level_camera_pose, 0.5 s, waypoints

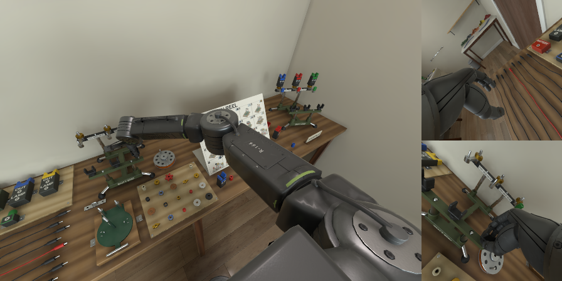R -316 490 448, 0 100 -3, -56 3 83, 14, tips 13 25 104, 20 52 105, 5 50 105, -9 35 47, -18 35 43. L -799 433 -71, 0 100 -1, 82 0 57, 44, tips 12 -11 105, 20 -67 105, 6 -68 105, -8 -34 55, -18 -33 50. Base. Head -30 43. Camera 1476, 0 68 73, 100 0 0
R421623362500600497444503583014t500500500i500500500m500500500r500500500l500500500 L300608232500600499582500557044t500500500i500500500m500500500r500500500l500500500 B500500500 E500500

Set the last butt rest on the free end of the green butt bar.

R421624363501600496445504583000t501514495i499494498m500493497 L300608232501600499582500557044
